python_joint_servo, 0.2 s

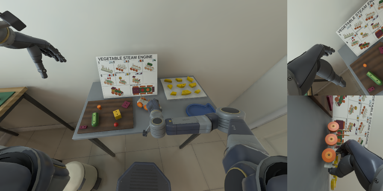R joints 27 62 -112 112 -8 -89 41, 480 -73 49, 58 -51 -64, 74 66 14, 27, tips 14 14 124, 15 68 124, 6 45 62, -10 43 56, -22 42 51. L joints 74 95 -43 91 84 -102 16, 452 387 358, 0 0 -100, -100 0 0, 96, tips 15 12 123, 21 -106 124, 4 -106 125, -13 -107 122, -28 -104 102. Torso joints 579. Base. Camera 112 4 578, 66 2 -75, 3 -100 0
right.servo_j([0.478, 1.090, -1.955, 1.960, -0.147, -1.561, 0.724])
right.gripper.move(0.027)
right.move_thumb(0.014, 0.014, 0.124)
right.move_index(0.015, 0.068, 0.124)
right.move_middle(0.006, 0.045, 0.062)
right.move_ring(-0.010, 0.043, 0.056)
right.move_little(-0.022, 0.042, 0.051)
left.servo_j([1.283, 1.656, -0.751, 1.593, 1.471, -1.774, 0.284])
left.gripper.move(0.096)
left.move_thumb(0.015, 0.012, 0.123)
left.move_index(0.021, -0.106, 0.124)
left.move_middle(0.004, -0.106, 0.125)
left.move_ring(-0.013, -0.107, 0.122)
left.move_little(-0.028, -0.104, 0.102)
torso.move(0.579)
base.move(0.000, 0.000, 0.000)

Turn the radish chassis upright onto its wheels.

right.servo_j([0.407, 1.055, -2.075, 1.903, -0.336, -1.660, 0.775])
right.gripper.move(0.012)
right.move_thumb(0.016, 0.045, 0.117)
right.move_index(0.018, 0.045, 0.117)
right.move_little(-0.021, 0.041, 0.052)
left.servo_j([1.283, 1.656, -0.750, 1.594, 1.471, -1.774, 0.285])
